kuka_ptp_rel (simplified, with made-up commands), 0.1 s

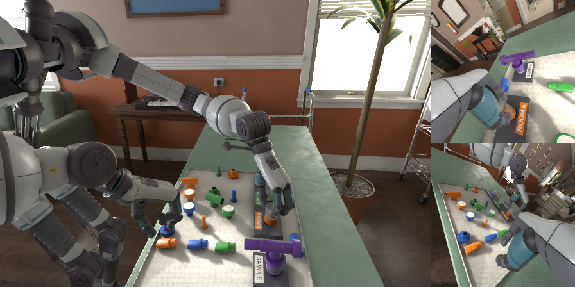R joints 93 83 -96 136 51 -40 31, 494 -269 148, 1 1 -100, 82 57 1, 12, tips 21 35 153, 23 81 155, 9 54 93. L joints 78 23 -67 87 52 -59 7, 768 -89 86, 2 1 -100, -64 77 0, 29, tips 21 -32 153, 30 -80 155, 5 -82 154. Torso joints 485. Base. Camera 702 -713 592, -14 89 -43, 99 14 -3

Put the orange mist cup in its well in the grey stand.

R: GRIP(12.6)
L: PTP_REL {A1 -0.12, A2 -0.09, A3 -0.02, A4 -0.21, A5 -0.07, A6 0.16, A7 -0.11}
L: GRIP(13.9)
